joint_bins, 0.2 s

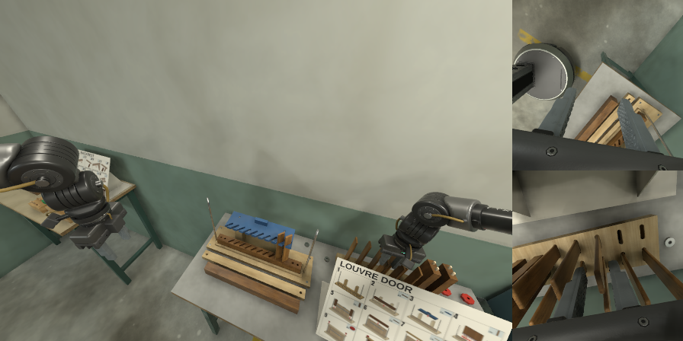R joints 92 70 -121 98 -61 -3 -36, 415 -531 194, 0 0 -100, 45 89 0, 28. L joints 118 49 -119 118 -75 13 -119, 460 351 383, 0 0 -100, 100 -9 0, 52. Torso joints 941. Base. Camera 139 -9 835, 82 -9 -56, -11 -99 0

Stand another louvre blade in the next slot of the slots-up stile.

125 127 129 126 130 128 127 65 128 128 128 127 128 129 127 120 127 128 128 128
